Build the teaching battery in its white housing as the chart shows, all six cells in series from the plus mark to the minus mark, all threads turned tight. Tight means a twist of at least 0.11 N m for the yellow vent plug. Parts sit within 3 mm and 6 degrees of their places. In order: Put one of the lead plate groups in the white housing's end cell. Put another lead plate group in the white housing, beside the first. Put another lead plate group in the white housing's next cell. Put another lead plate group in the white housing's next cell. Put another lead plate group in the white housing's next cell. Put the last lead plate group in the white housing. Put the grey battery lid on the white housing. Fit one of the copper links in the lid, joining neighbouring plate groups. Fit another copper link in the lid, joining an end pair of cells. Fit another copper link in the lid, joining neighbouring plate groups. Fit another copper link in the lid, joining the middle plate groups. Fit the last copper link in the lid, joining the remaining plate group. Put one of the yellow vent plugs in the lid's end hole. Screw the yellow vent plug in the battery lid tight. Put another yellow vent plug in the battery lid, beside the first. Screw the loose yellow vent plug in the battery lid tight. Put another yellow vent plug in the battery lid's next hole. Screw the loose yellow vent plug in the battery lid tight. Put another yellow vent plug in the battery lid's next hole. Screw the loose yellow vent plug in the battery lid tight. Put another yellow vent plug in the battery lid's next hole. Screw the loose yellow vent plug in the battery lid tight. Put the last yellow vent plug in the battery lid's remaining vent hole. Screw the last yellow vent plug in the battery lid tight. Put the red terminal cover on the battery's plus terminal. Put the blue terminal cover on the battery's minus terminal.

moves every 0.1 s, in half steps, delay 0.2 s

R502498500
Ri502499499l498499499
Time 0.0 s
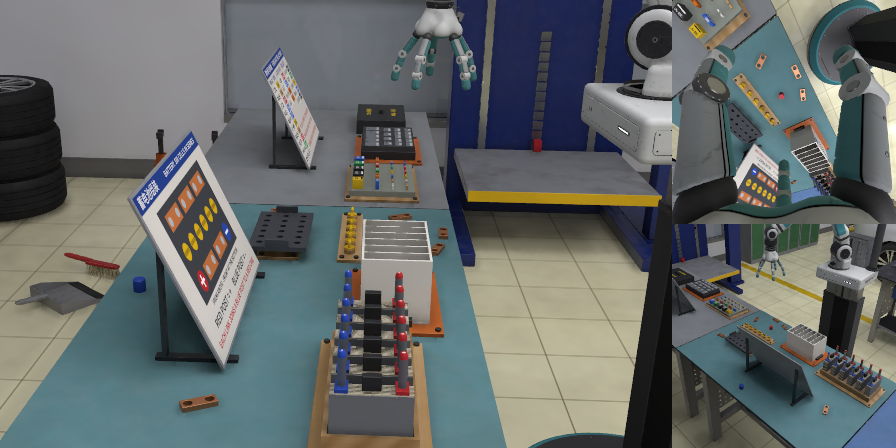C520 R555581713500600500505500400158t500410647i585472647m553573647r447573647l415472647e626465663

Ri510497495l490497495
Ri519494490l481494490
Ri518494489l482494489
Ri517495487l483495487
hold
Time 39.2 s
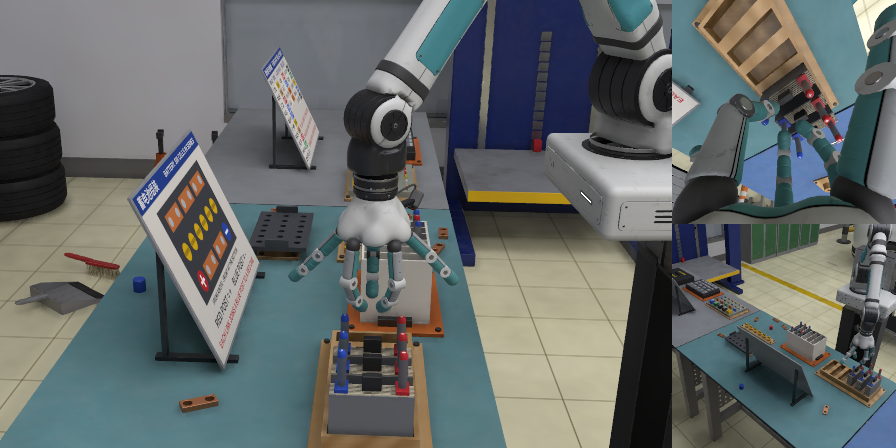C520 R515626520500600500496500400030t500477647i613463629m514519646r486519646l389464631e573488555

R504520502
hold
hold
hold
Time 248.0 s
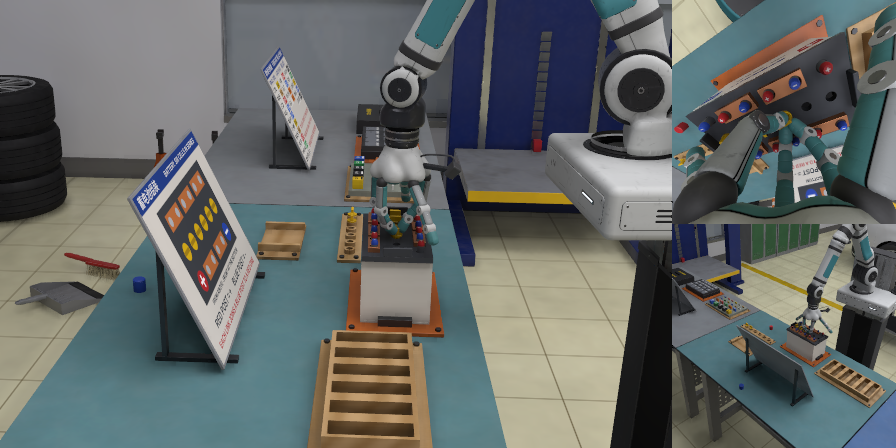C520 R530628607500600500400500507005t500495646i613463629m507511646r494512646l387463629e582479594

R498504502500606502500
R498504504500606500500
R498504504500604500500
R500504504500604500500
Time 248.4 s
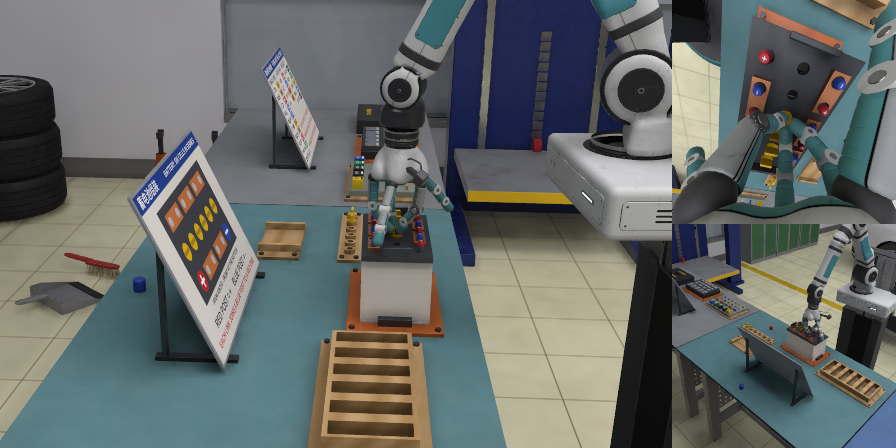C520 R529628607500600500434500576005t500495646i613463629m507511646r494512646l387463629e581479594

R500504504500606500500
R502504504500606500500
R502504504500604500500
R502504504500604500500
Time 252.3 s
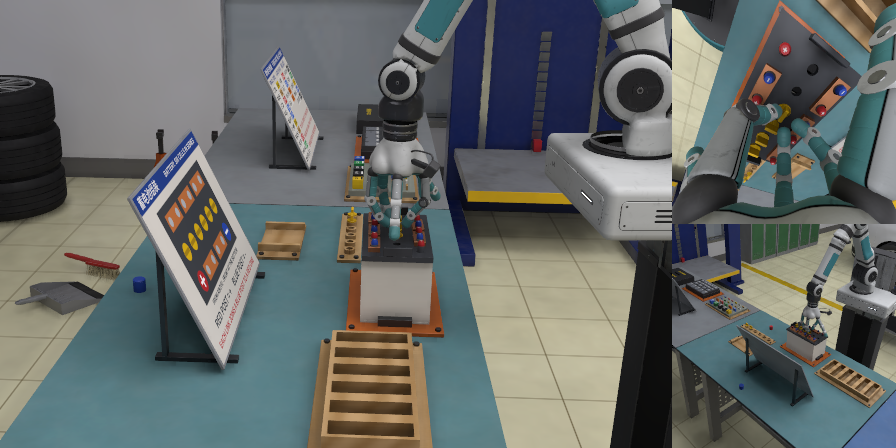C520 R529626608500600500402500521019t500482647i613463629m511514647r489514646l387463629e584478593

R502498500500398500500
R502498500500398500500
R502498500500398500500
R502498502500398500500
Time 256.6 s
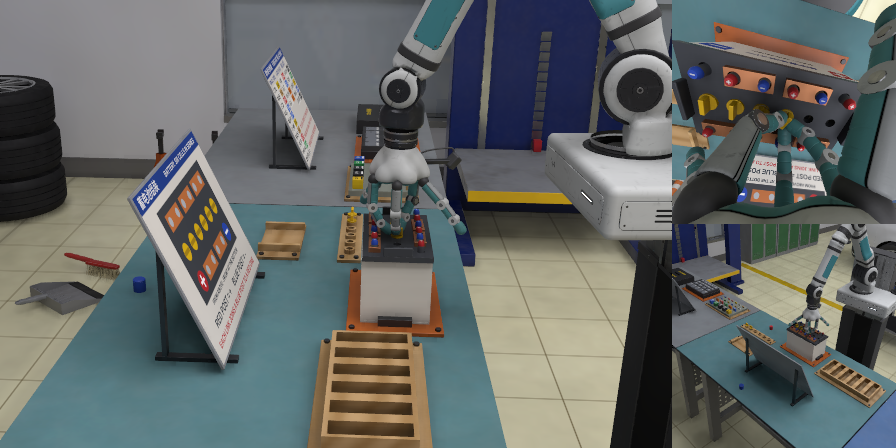C520 R530629608500600500418500443006t500494646i613463629m505509645r491513647l387463629e581480594

R500500498498602500500
R500500498500602500500
R500502498500602500500
R498500500500602502500
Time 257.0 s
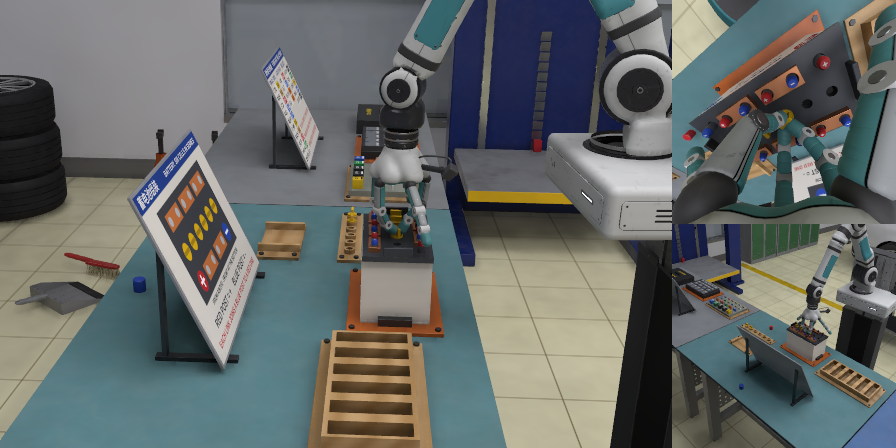C520 R530629608501600500401501515006t500494646i613463629m505509645r491513647l387463629e581480594

R498500500500602502500
R498502500500602500500
R498500500500602500500
R498500500500602500500
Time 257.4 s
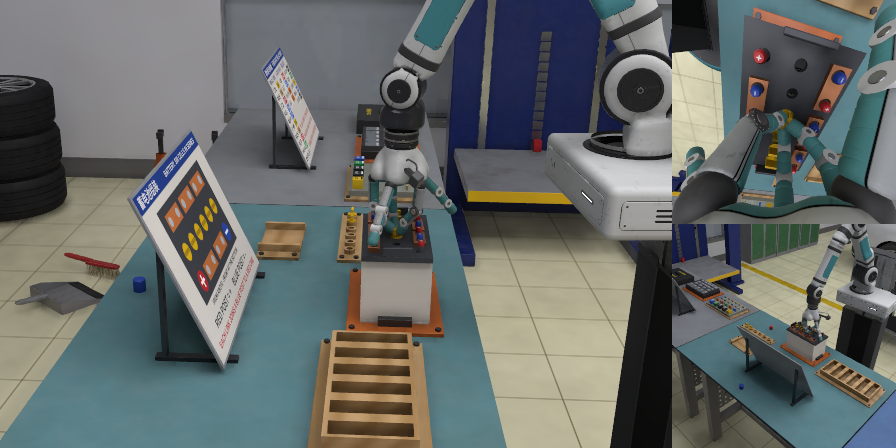C520 R530629607500600500440500580006t500494646i613463629m505509645r491513647l387463629e581480594

R498502502500602502500
R498502502500602502500
R498500502500602500500
R498502502500602500500
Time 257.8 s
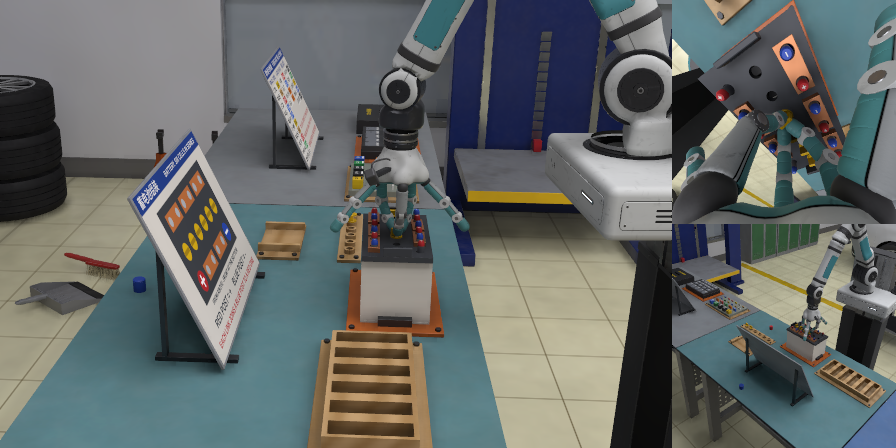C520 R529629607500600500513500599006t500494646i613463629m505509645r491513647l387463629e581480594

R500502504502602500500
R500500504502602500500
R500500504500600500500
R500502504500602502500
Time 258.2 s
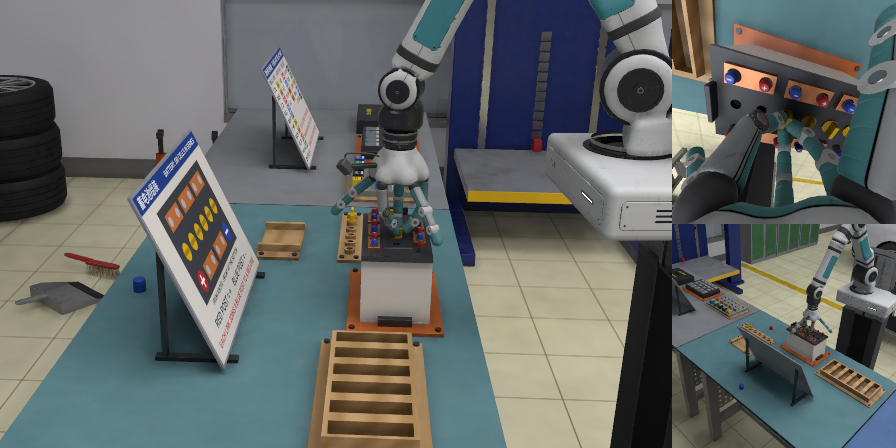C520 R529629607501600500579499561006t500494646i613463629m505509645r491513647l387463629e581480594

R502502504500606502500
R502500502500582500500
R502502502500540500500
hold
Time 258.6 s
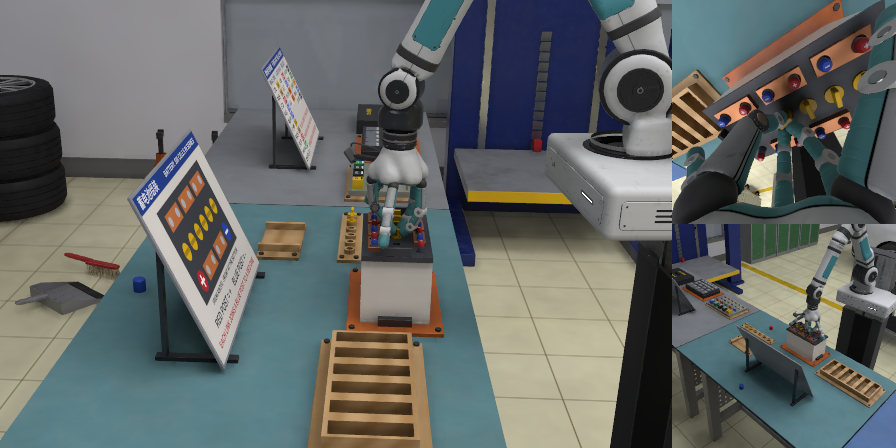C520 R529629608500600500600500494006t500494646i613463629m505509645r491513647l387463629e580480594

R504500502
hold
Rt500509495m497494496r504494496
Rt500501500m500499500r501500500
R504498502t500499500m500501500r500501500
Rm501501500
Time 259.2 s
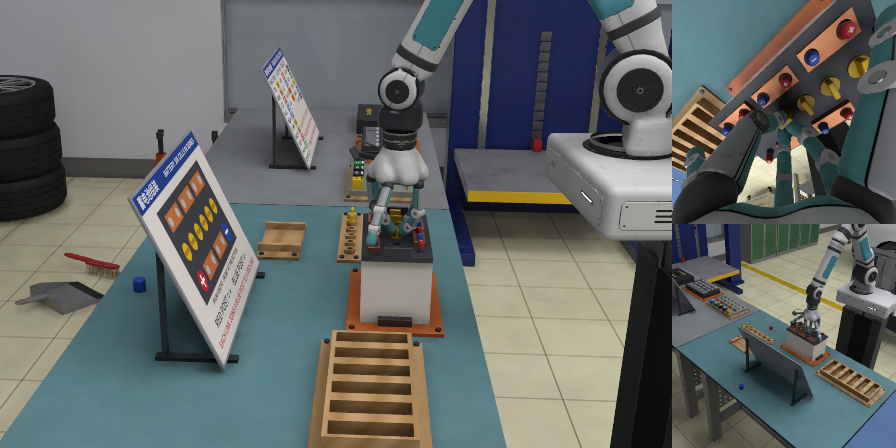C520 R529629608500600500599500489007t500493647i613463629m505510645r491513647l387463629e581480594

R502500502t500500499r499500499
Rt500500499m501501500r499501500
R502496502t500495499m503504500r497504500
R502488502t500490499m505505500
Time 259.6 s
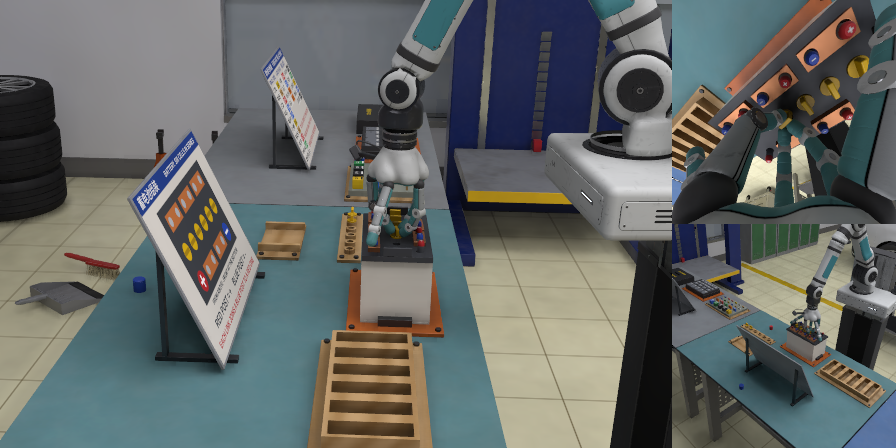C520 R529629608500600500599500490010t500491647i613463629m506511645r490514647l387463629e581480594

R502482500500476500500t500490500m504504501r498502500
R502484500500434500500t500495500m502501501
R502488500500406500500r501498500
R502494502500398500500t500501501
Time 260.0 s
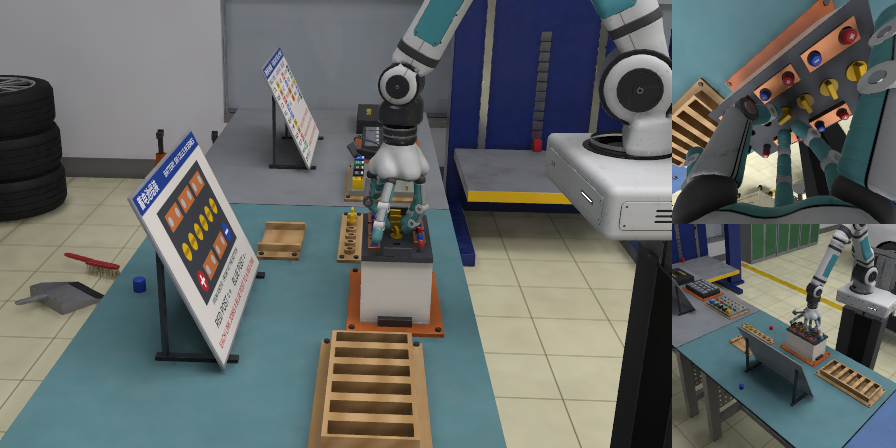C520 R529627608500600500599500513023t500481646i613463629m510515646r488517647l387463629e583479593

R502498502500396500500r502497499
R502500502500396500500t500501500
R502500500500396500500r501499500
R502498500500396500500
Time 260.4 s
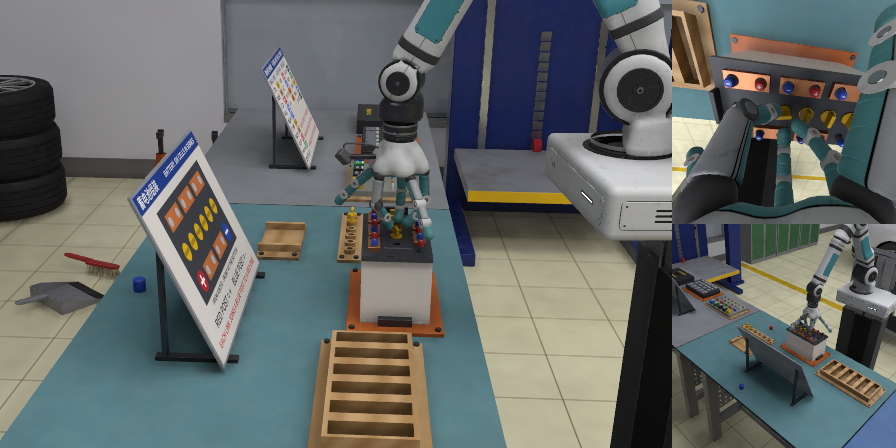C520 R529626608500600500561500579020t500482647i613463629m510515646r489515646l387463629e583478593

R502498500500398500500
R504498502500398500500
R504500502500396500500
R502500502500396500500
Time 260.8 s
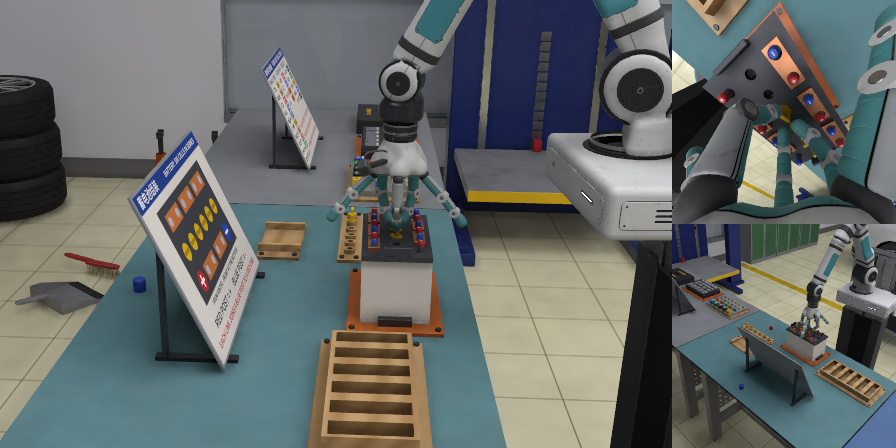C520 R529626608500600500487500599020t500483646i613463629m510515646r490515647l387463629e584478593

R502498500500396500500
R502498500500396500500
R502498500500398500500
R502500502500398500500
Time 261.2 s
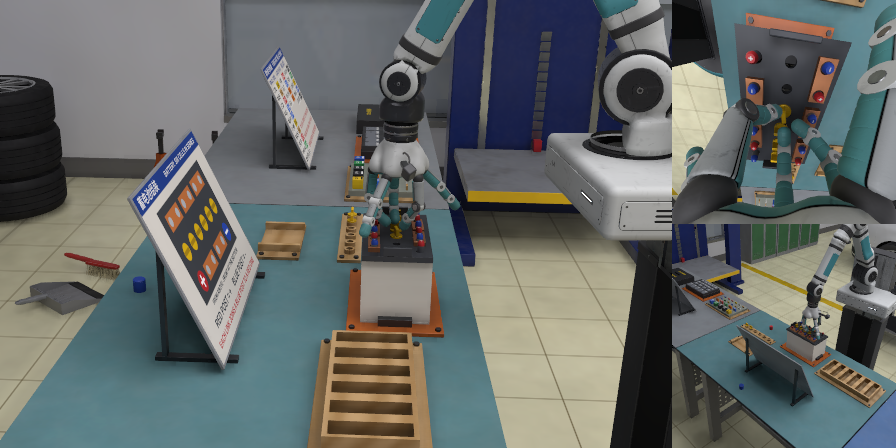C520 R529626608500600500420500561020t500483646i613463629m510515646r490515647l387463629e584478593

R502502502500396500500
R502506500500396500500
R502510500500420500500
R502516500500462500500
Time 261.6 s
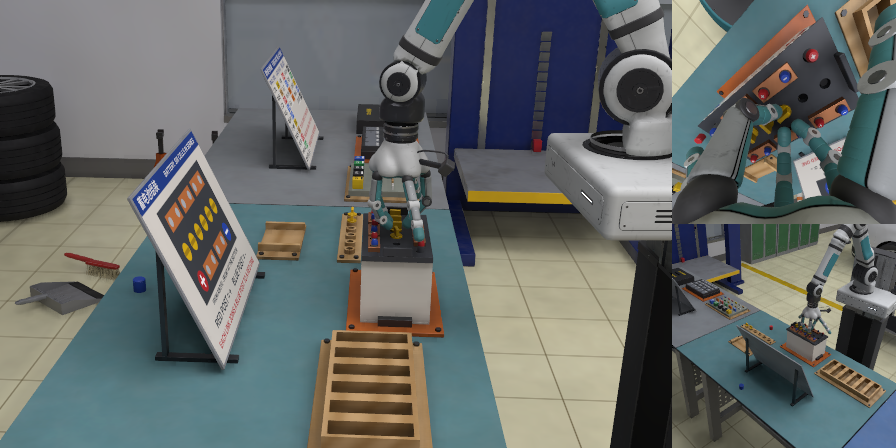C520 R529627608500600500401500487020t500483646i613463629m510515646r490515647l387463629e583479594

R502514502
hold
hold
R502498500500500500500
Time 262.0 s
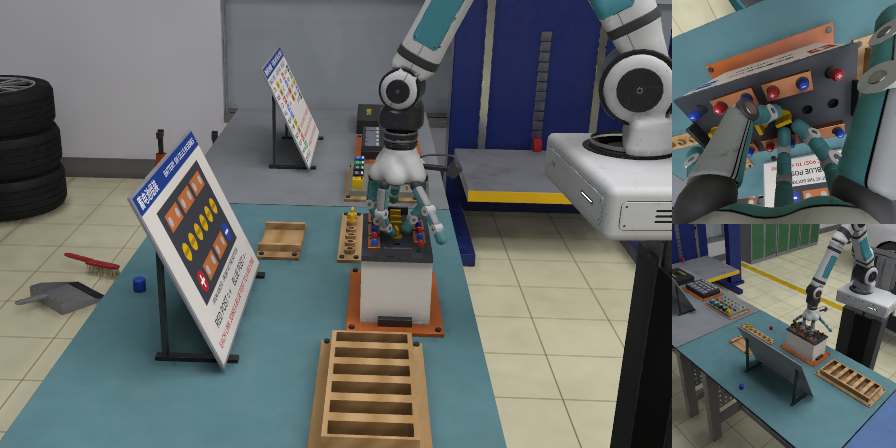C520 R529629608500600500404500470020t500483646i613463629m510515646r490515647l387463629e581480594

hold
Rt500514496m495492497r506491496
hold
Rt500514495m495492497r506491496
Rt500515493m495492496r506492495
Rt500515493m494491495r507491494
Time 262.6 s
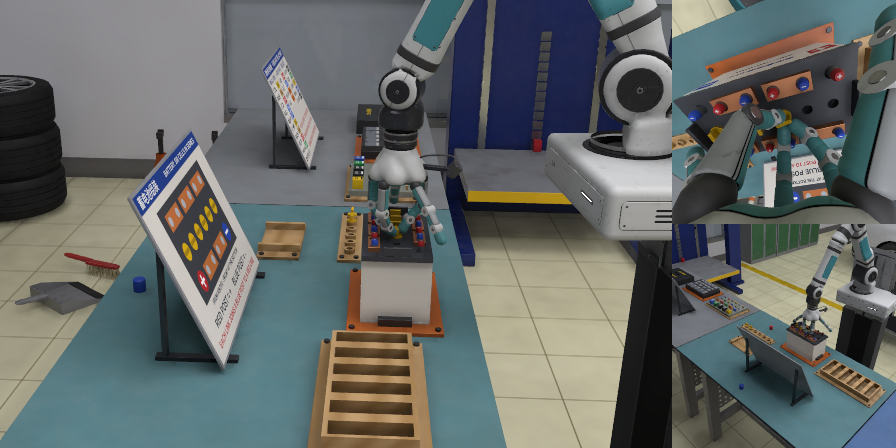C520 R529629608500600500405500470006t500491645i613463629m508511645r493509645l387463629e581480594

Rt500516493
Rt500517490r506491494
Rt500517490
Rm495490494r506490493
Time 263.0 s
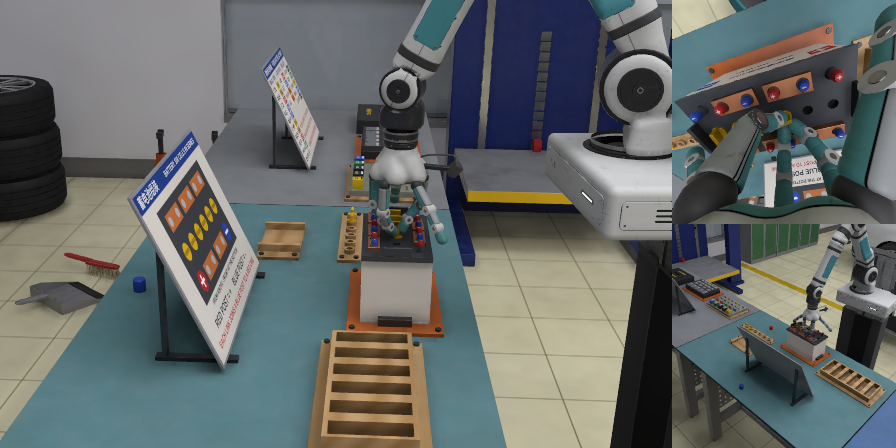C520 R530629608500600500404500470005t500494646i613463629m507512646r494510646l387463629e581480594

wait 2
R500502500500544500500
R500502500500586500500
R500502500500602500500
R500502500500604500500
R500502500500606500500
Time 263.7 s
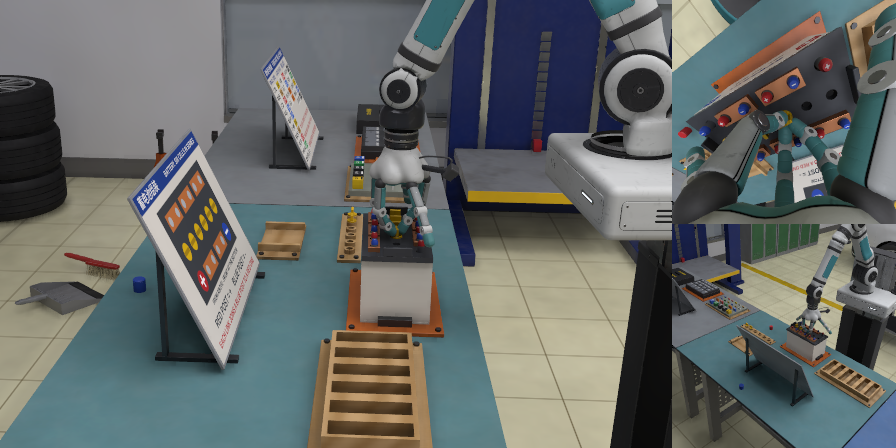C520 R530629608500600500401500511005t500494646i613463629m508511646r495511646l387463629e581480594

R500502500500606500500
R500502502500604500500
R500502502500604500500
R500502502500604500500
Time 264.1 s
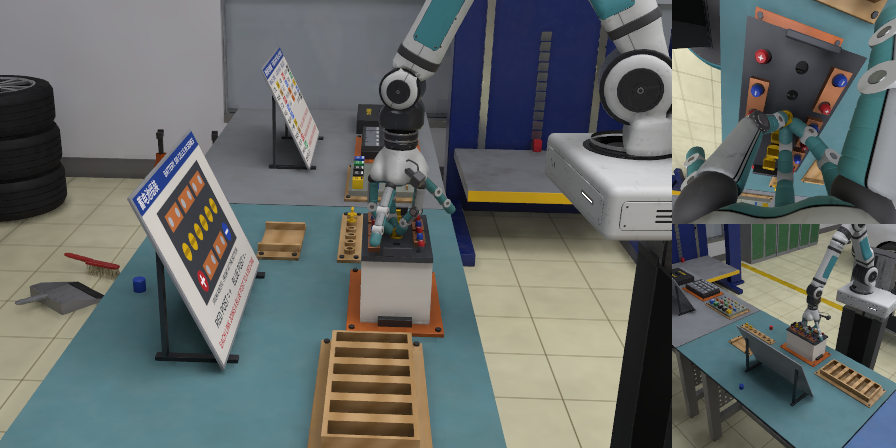C520 R529629607500600500438500578005t500494646i613463629m508511646r495511646l387463629e581480594

R500502502500604500500
R500502502500606500500
R500502502502606500500
R500500504502606500500r501486493
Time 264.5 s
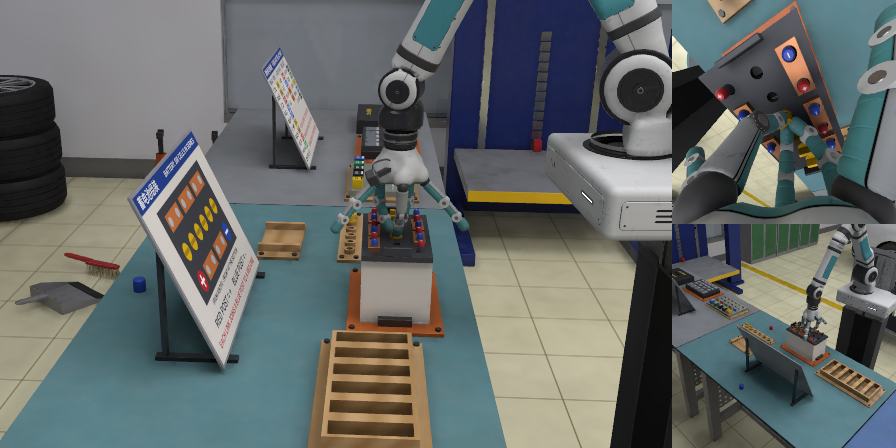C520 R529629607500600500511500599005t500495646i613463629m510509646r498513645l387463629e580480594

R500500504500604502500m491495495r499485494
R500500506500588502500m491496495r497485494
R502500506500550500500t500515491m490497496r496485495
Rt500514491m490498496r494484495
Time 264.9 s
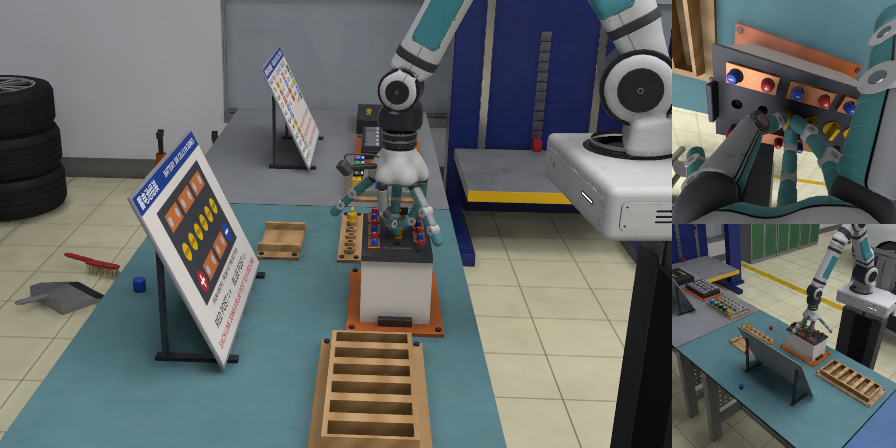C520 R529629607500600500577500564007t500495646i613463629m511507646r502515645l387463629e580480594

Rm490499497r492484496
hold
Rt500509495m495499498r498492498
Rt500501500m499500500r499498500
R502498506t500499500m500501500r499500500
Rm500501500r499500500
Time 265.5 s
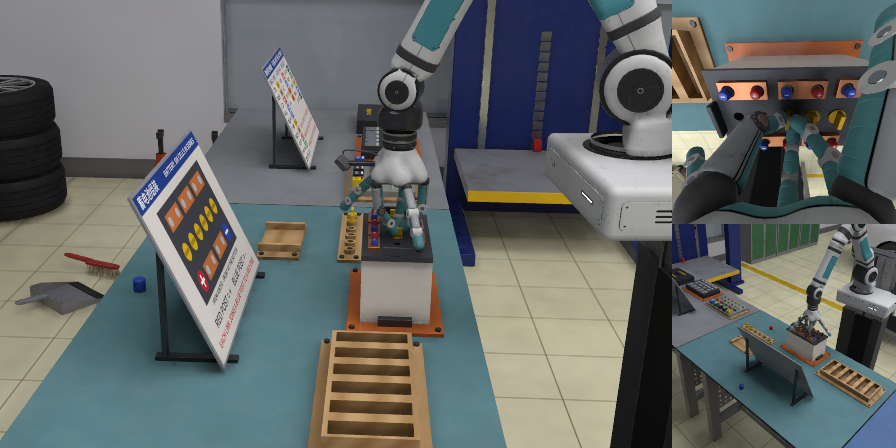C520 R529629607500600500584500554009t500494647i613463629m513507646r504517645l387463629e580480594

Rt500500499r498500499
Rt500499500m500502500r498501500
R500492504t500497499m502504500r496503500
R500470504t500489499m501508500r489503501
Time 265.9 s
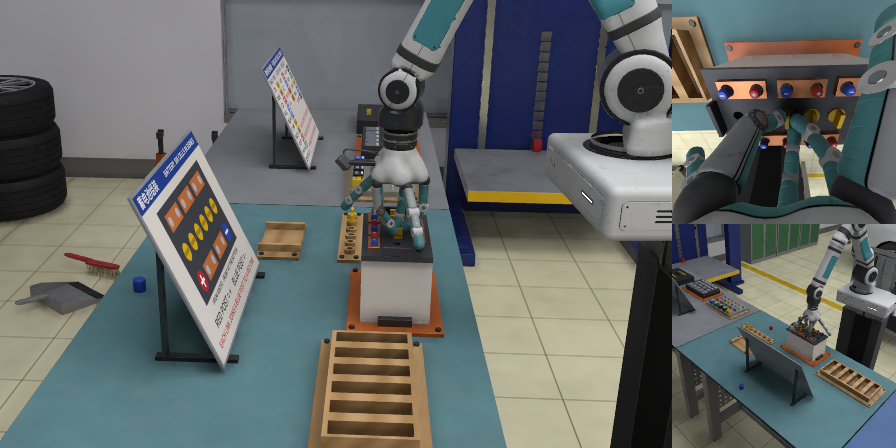C520 R529629607501600500584500553012t500492647i613463629m514507646r503518644l387463629e581480594

R498452514500496500500t500488499m500507501r486501502
R497448536500480500500m498505501r490498502
R494458564500462500500t500498500r495497501
R487478594500444500500t500502500m498500500r499497500
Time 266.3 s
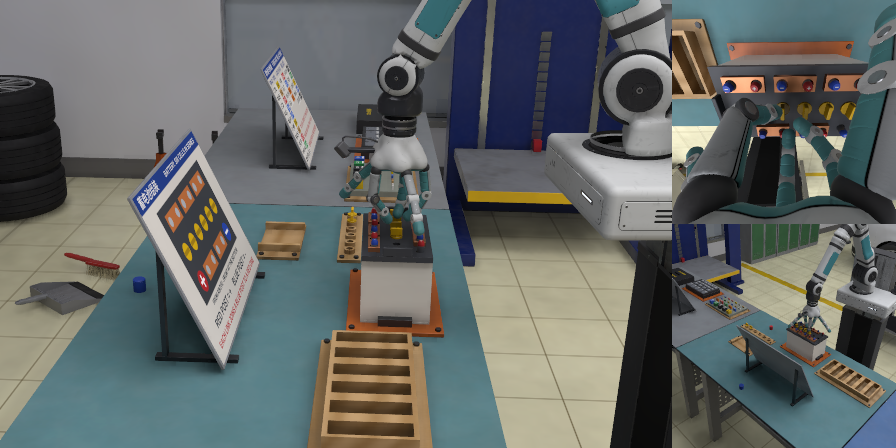C520 R528621611500600500581500559025t500480646i613463629m513515646r490519646l387463629e587477594

R485494612500432500500m498499500r500497500
R484504618500426500500r501497500
R482510618502426500500
R485516614502426500500t500500501
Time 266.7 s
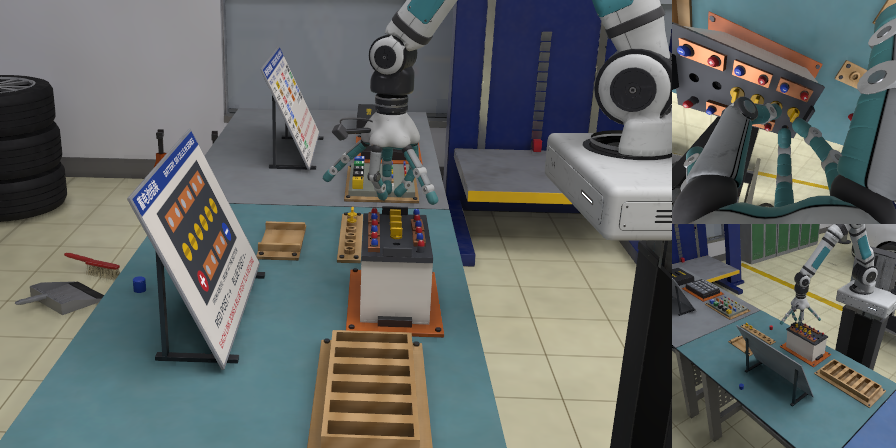C520 R525619633500600499544501590021t500482646i613463629m511515647r489516646l387463629e585479602

R485524612502424500500
R485532612502424500500
R485540610502426500500
R487546606500426502500
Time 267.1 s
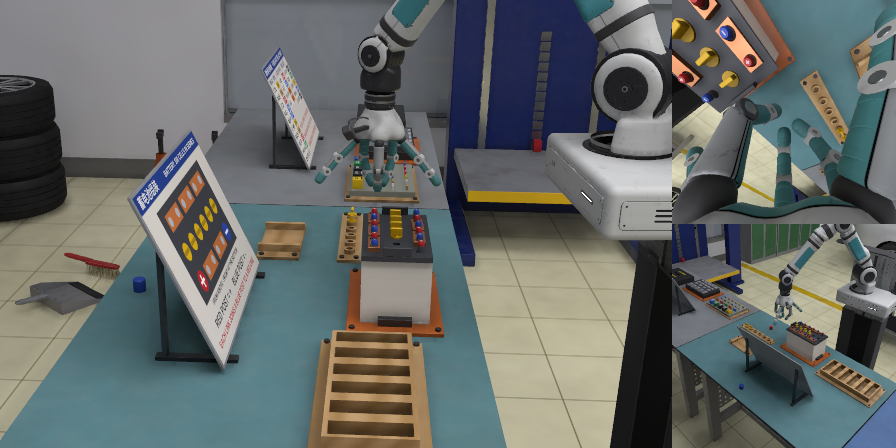C520 R521624658500600500489500599020t500482647i613463629m511515646r490514646l387463629e577488616

R487550602500426502500
R487552602502426500500
R487552602504426500500
R487552600502428502500
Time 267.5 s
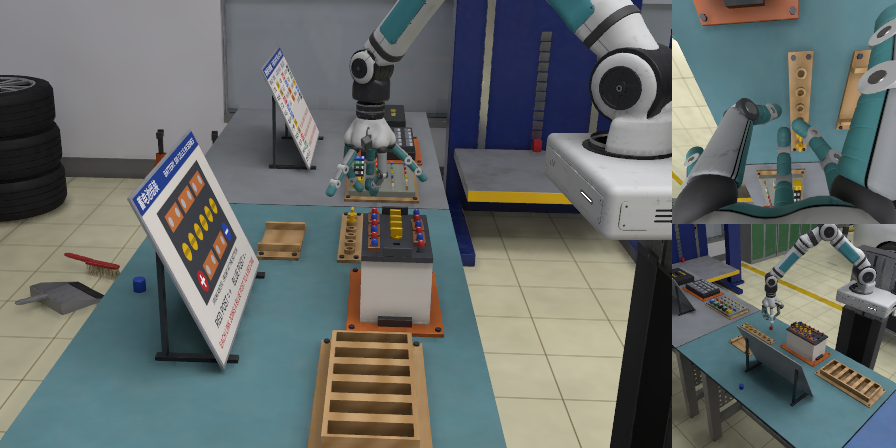C520 R518635681500600499438501578020t500482647i613463629m511515646r490514646l387463629e571502631

R485552598502428502500
R485550594502432502500
R488542582502440500500
R492532562502454500500
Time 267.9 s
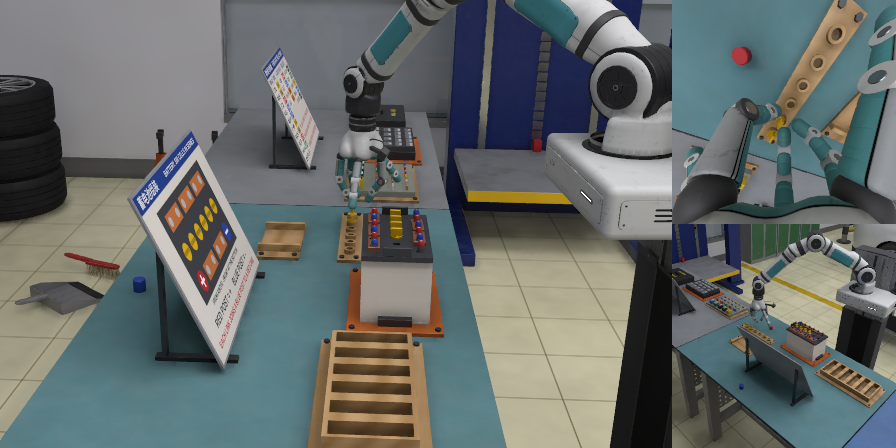C520 R515647703500600499406500535020t500482647i613463629m511515646r490514646l387463629e567520644

R495520540502470502500
R498508516502486502500
R500498502
hold
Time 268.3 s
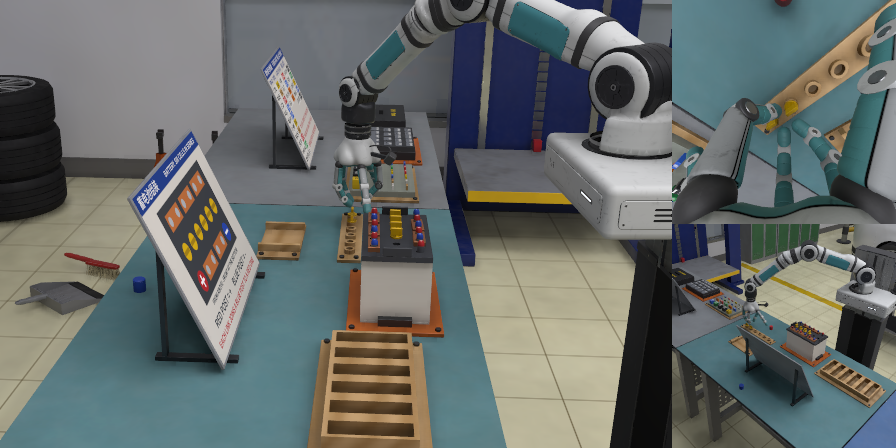C520 R513652713500600499401500511020t500482647i613463629m511515646r490514646l387463629e566531649

hold
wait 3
R500496496
hold
hold
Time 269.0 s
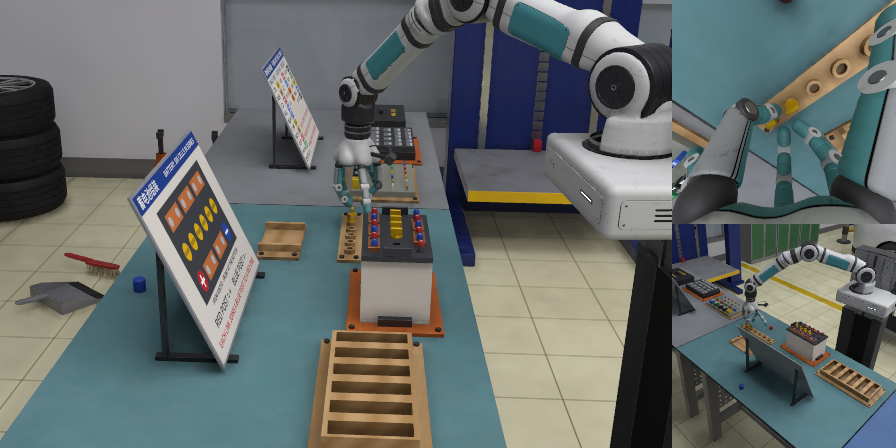C520 R513652713500600500401500512020t500482647i613463629m511515646r490514646l387463629e566531649

hold
R496514492500494500500
R492530486500488500500
R492534486
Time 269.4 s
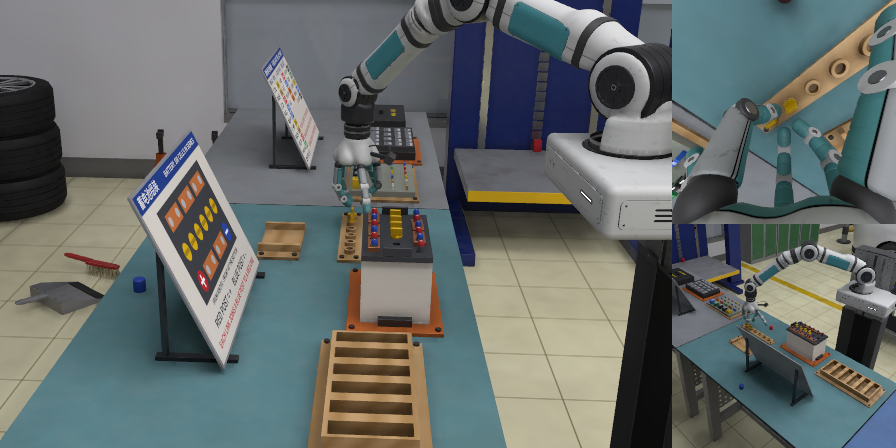C520 R512653712500600500400500510020t500482647i613463629m511515646r490514646l387463629e566532648

R496528494502496500500
R500516496
hold
hold
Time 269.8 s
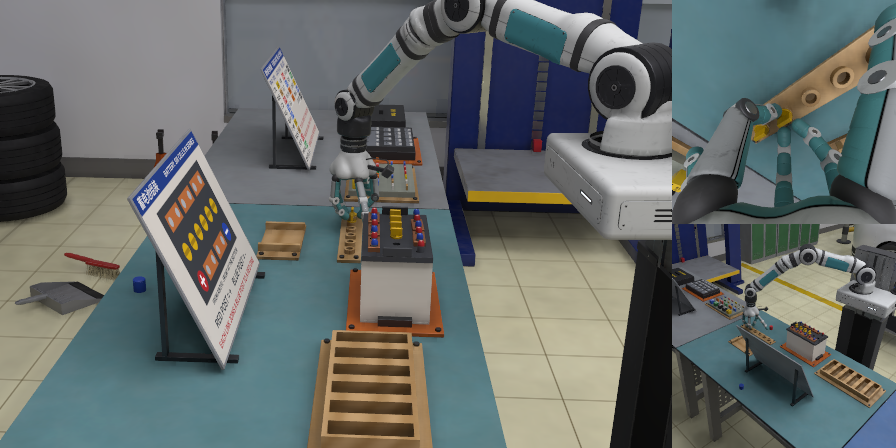C520 R511660711500600500400500505020t500482647i613463629m511515646r490514646l387463629e564536649

hold
Rt500509500m496495500r504495500
R502498500t500515496m494492497r506492497
Rt500517494m493491496r506491496
Rt500514493m493490494r507490494
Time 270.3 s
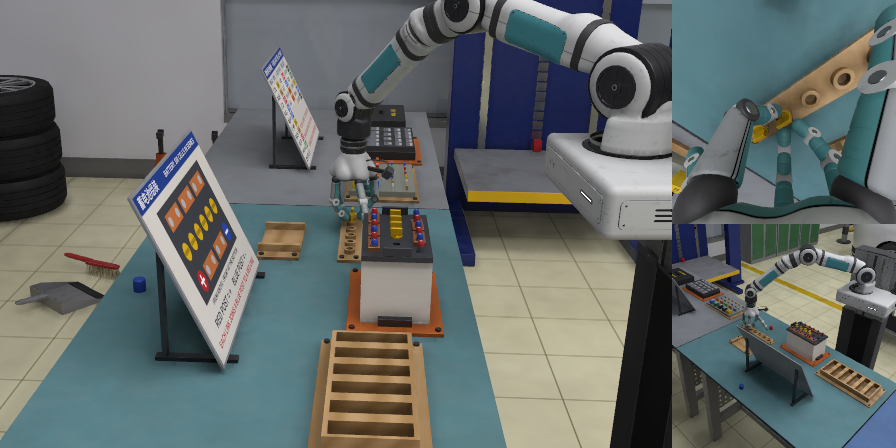C520 R511660711500600500400500505013t500487647i613463629m509512647r491512647l387463629e564536649

Rt500519488m492489492r507489492
Rt500519487
hold
Rt500518488r507488492
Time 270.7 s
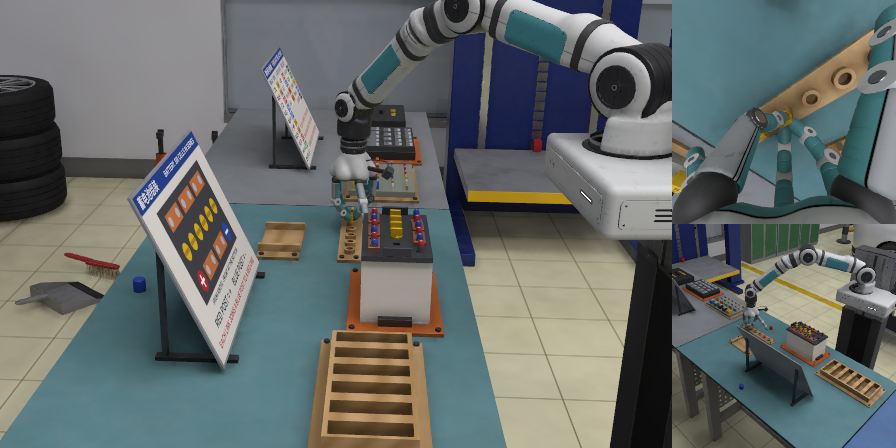C520 R511660711500600500400500505004t500494645i613463629m507510646r494510646l387463629e564536649

Rm493488492
hold
hold
R502472496
R504446488500496500500
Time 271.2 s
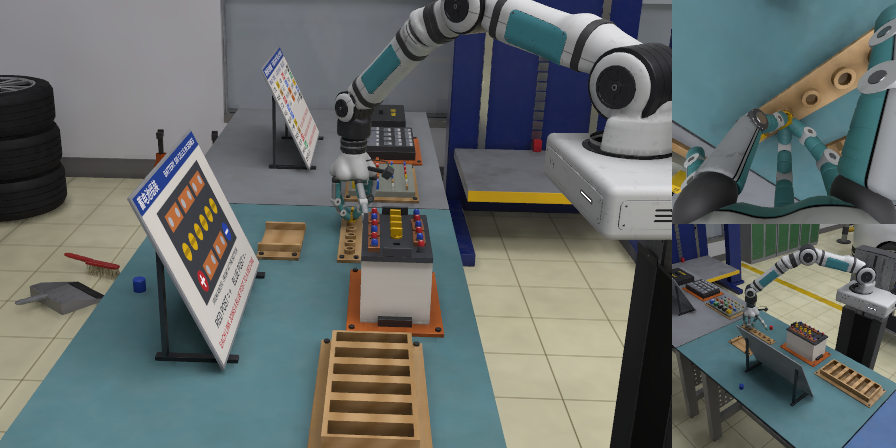C520 R511660711500600500400500505004t500494645i613463629m507511646r494510646l387463629e564536649

R507430458500482502500
R514432426498470500500
R517434406500462500500
R517440398500456500500
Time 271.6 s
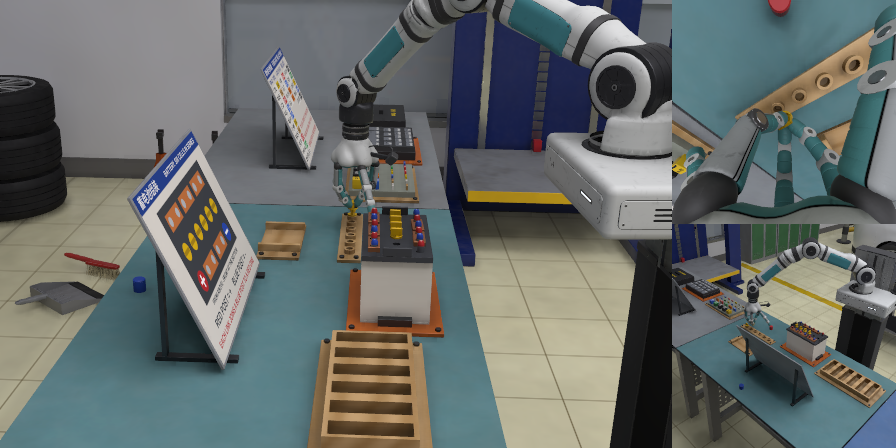C520 R513647702500600500400500493004t500494645i613463629m507511646r494510646l387463629e566520643

R517442394498454498500
R517442394498454498500
R517442394498456500500
R519442395498456500500
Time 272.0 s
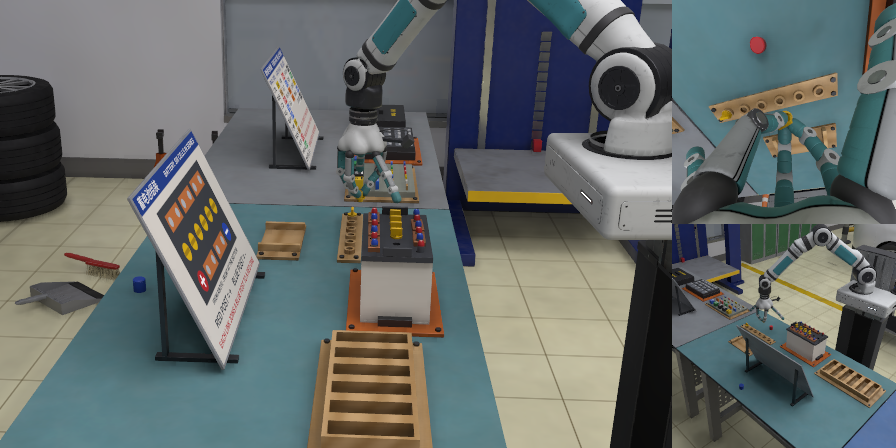C520 R516634680500600500408500460004t500494645i613463629m507511646r494510646l387463629e570501630

R519442395500454498500
R519444393500454498500
R517452390498454500500
R517460388498454500500
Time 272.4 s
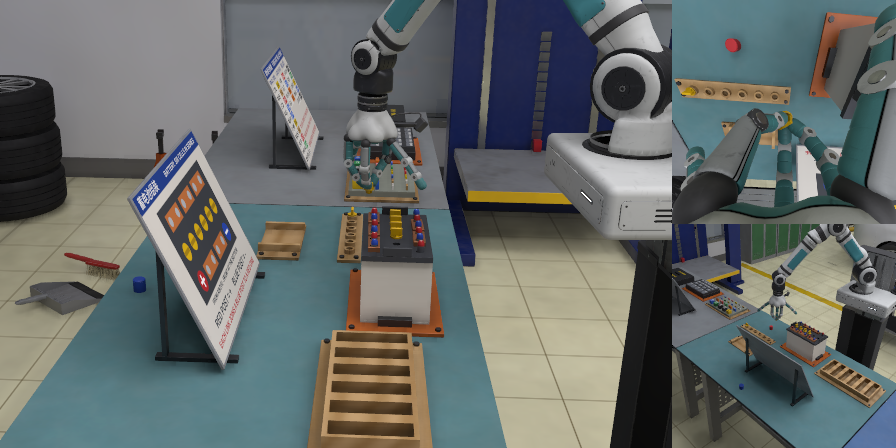C520 R520622657500600501427501432004t500494645i613463629m507511646r494510646l387463629e578487614

R519470387498454498500
R520478383498454498500
R520486383498454500500
R520492383498454500500
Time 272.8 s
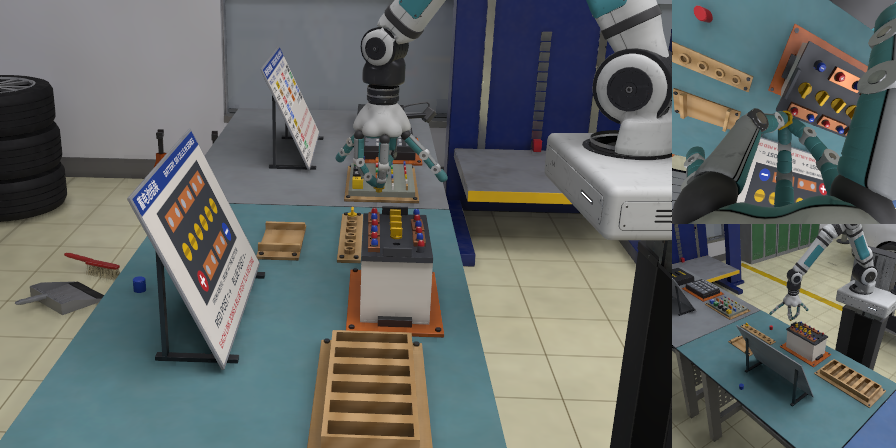C520 R524615632500600501455501411004t500494645i613463629m507511646r494510646l387463629e586478601

R520496383498456500500
R519502389498458500500
R515524416498468500500
R510546448498480500500
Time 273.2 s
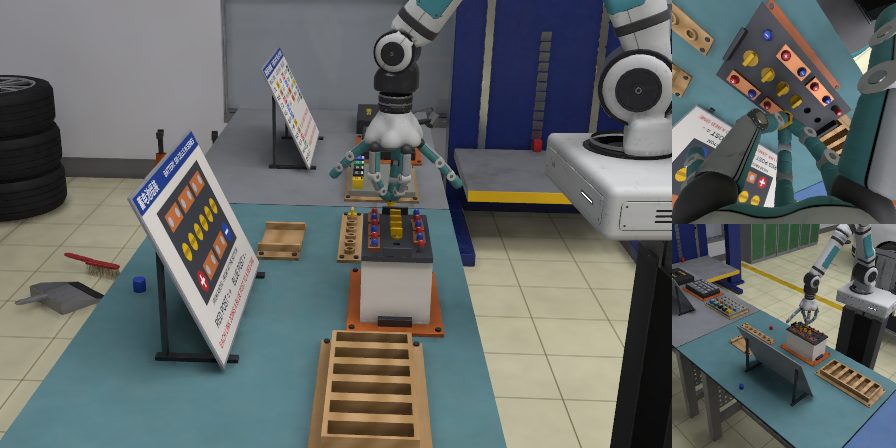C520 R528615607500600501487501401004t500494645i613463629m507511646r494510646l387463629e592475590

R505552476498490498500
R500546494
R500526502
hold
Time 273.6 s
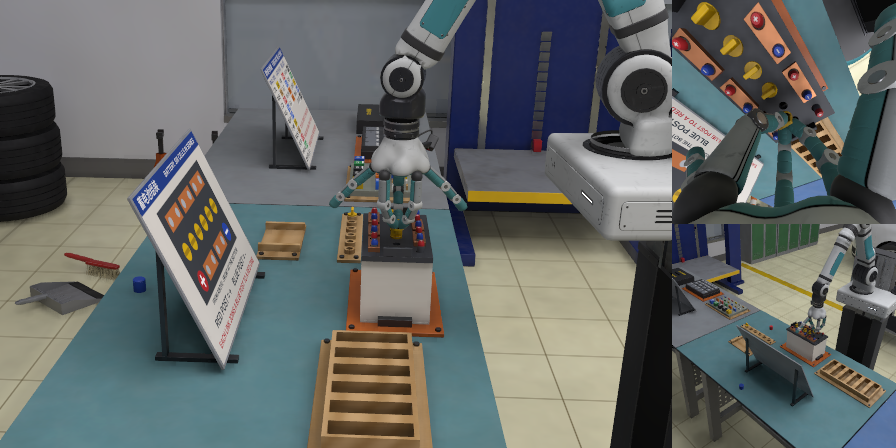C520 R529625599501600500497501400004t500494645i613463629m507511646r494510646l387463629e584478590

hold
R502498500
hold
hold
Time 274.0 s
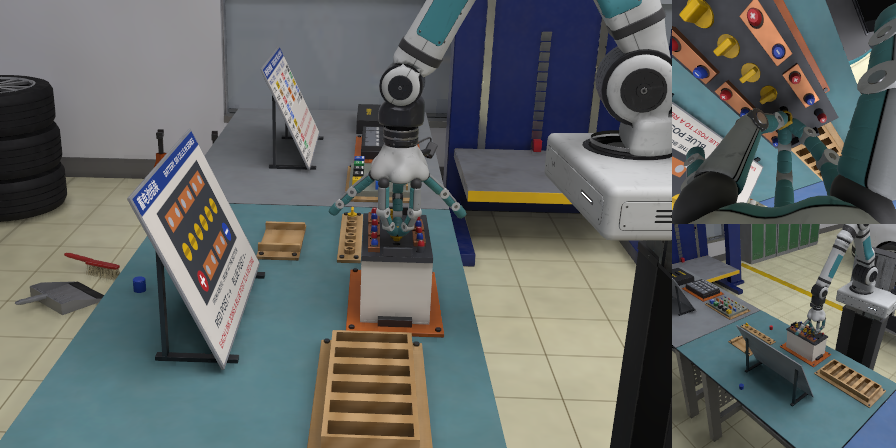C520 R529626599500600500496500400004t500494645i613463629m507511646r494510646l387463629e584478590

R502500502
R502500504
hold
hold
hold
